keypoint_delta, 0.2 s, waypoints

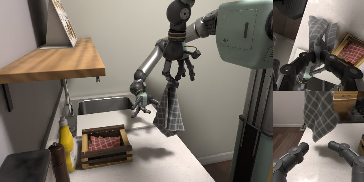R 77 409 870, 35 18 -92, -93 -1 -36, 32, tips 0 -26 145, 23 102 129, 0 24 146, -23 100 132. L 135 207 702, 1 99 13, -83 8 -56, 0, tips 0 10 146, 23 -77 146, 0 -7 148, -23 -77 145. Base. Camera 1465, 0 33 94, 100 1 0

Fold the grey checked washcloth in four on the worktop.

R498501498496492497504492500t500500500i500500500m500500500r500504496 L497493500510500501508498504t500483492i500500500m500526486r500501500 B500500500
